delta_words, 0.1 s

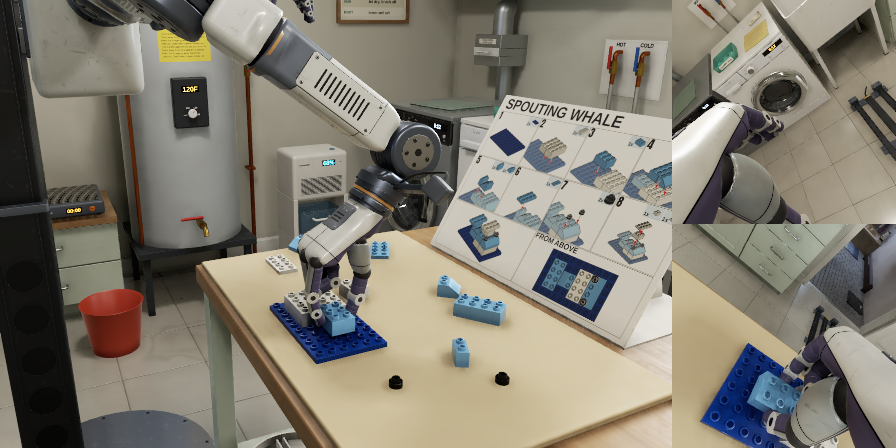R -2 345 698, 0 100 0, -90 0 -44, 15, tips 15 26 124, 15 66 126, 7 45 62, -10 43 56, -22 41 51. L -118 -11 1642, 0 100 0, -89 0 -45, 96, tips 15 12 123, 21 -106 124, 4 -106 125, -13 -107 122, -28 -104 102. Base. Camera 390, 0 31 95, 100 0 0

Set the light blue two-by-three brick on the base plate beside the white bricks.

R left 1 away 1 tipaway 0 close 15t501520494i503480494m500500500r500500500l501499500 L right 0
